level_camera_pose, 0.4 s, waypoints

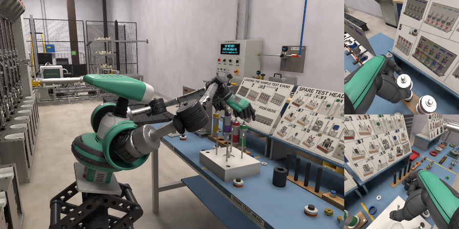R 349 327 1234, 34 86 38, 75 0 -67, 51, tips 15 1 125, 15 92 125, 6 43 74, -10 40 66, -21 39 59. L 334 387 1555, 50 86 -6, -10 -2 -99, 20, tips 15 -21 124, 15 -69 125, 7 -44 68, -10 -40 60, -21 -40 55. Base. Camera 1407, 0 25 97, 100 0 0
R587582558534586538575500433051t500500500i500500500m500500500r500500500l500500500 L583597639550586494490498401020t500500500i500500500m500500500r500500500l500500500 B500500500

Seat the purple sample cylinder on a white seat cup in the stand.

R587582559534586538575500433052i500501500m500500499l500500499 L562583643551586498498498400005t502480495i502519494m500500496r500499498l500499497
